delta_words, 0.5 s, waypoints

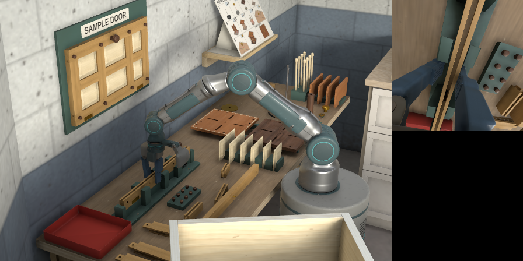R -161 1243 2159, 0 100 0, 88 0 -48, 29. Base. Camera 1310, 0 43 90, 100 0 0

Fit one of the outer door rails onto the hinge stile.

R right 13 up 68 away 23 open 25 B500500500
